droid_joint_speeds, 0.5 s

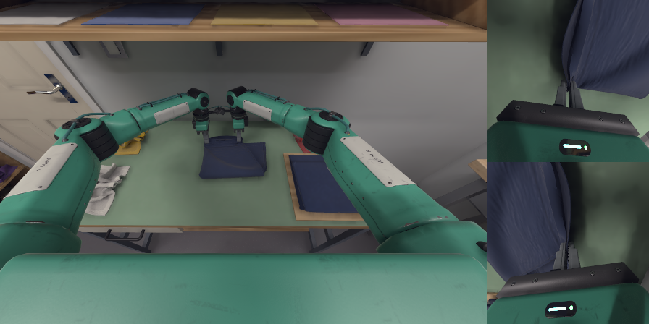R joints 79 -1 -90 43 86 -86 -48, 719 23 859, -10 0 -99, 99 5 -10, 4. L joints 78 25 -89 65 86 -86 -47, 708 181 858, -10 -1 -99, -99 -6 10, 6. Torso joints 641. Base. Head 0 52. Camera 132 1 1424, 61 0 -79, 0 -100 0

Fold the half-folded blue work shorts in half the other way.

[-0.01, -0.06, 0.00, -0.15, -0.02, 0.04, -0.08, 0.83, -0.01, -0.05, 0.00, -0.11, -0.02, 0.02, -0.06, 0.85, 0.000, 0.000, 0.000, 0.000, 0.00, 0.00]
